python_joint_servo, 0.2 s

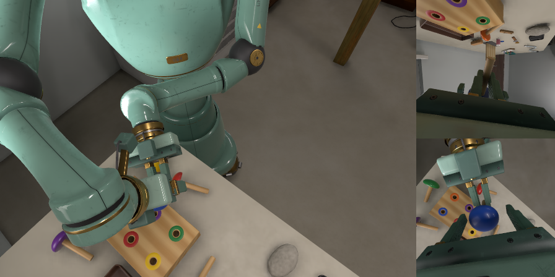R joints 76 15 -64 55 133 -131 88, 529 -107 1027, -32 21 -92, 5 98 21, 88. L joints 42 -8 -75 80 -5 -98 96, 518 -102 988, 94 3 -33, 5 98 21, 14. Torso joints 402. Camera 714 -29 1514, -50 8 -86, 25 97 -5
right.servo_j([1.333, 0.255, -1.118, 0.964, 2.322, -2.291, 1.530])
right.gripper.move(0.088)
left.servo_j([0.727, -0.143, -1.301, 1.392, -0.092, -1.702, 1.675])
left.gripper.move(0.014)
torso.move(0.402)

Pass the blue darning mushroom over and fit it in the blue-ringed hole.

right.servo_j([1.334, 0.254, -1.118, 0.960, 2.323, -2.292, 1.528])
left.gripper.move(0.000)
